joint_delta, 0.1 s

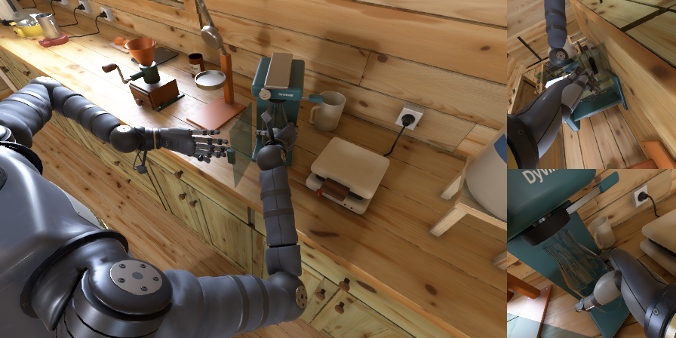R joints 38 26 -38 101 17 -49 102, 669 -64 109, 45 79 -42, 87 -50 0, 92, tips 15 -8 124, 21 98 126, 4 100 126, -12 100 122, -28 98 106. L joints 74 54 -98 139 -10 -50 8, 493 79 120, 95 4 -30, -4 100 0, 30, tips 56 -104 74, 27 -143 97, 5 -154 102, -17 -145 97, -40 -120 88. Torso joints 705. Camera 116 -396 630, 53 40 -75, 60 -80 0

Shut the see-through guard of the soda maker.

R500500500500500500500504t500499500i500505500m500503500r500503500l500504498 L500500500500500500500501t500500500i500500500m500500500r500500500l500498497
